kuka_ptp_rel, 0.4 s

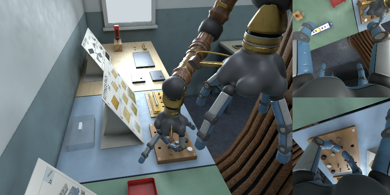R joints 32 20 -81 79 19 -82 114, 537 -12 42, 1 -1 -100, 36 -93 1, 13, tips 0 -16 163, 146 0 158, 0 16 163, -146 0 158. L joints 71 49 -99 129 52 -109 159, 491 240 362, 0 -1 -100, 26 -97 0, 195, tips 0 110 179, 110 0 179, 0 -110 179, -110 0 179. Torso joints 659. Base. Camera 785 516 672, -23 -80 -56, -96 28 -2

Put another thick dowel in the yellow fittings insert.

R: PTP_REL {A1 -0.56, A2 0.08, A3 0.36, A4 -0.78, A5 0.09, A6 0.58, A7 -0.05}
L: PTP_REL {A1 0.01, A2 0.01, A3 0.01, A4 -0.05, A5 0.02, A6 0.03, A7 -0.05}
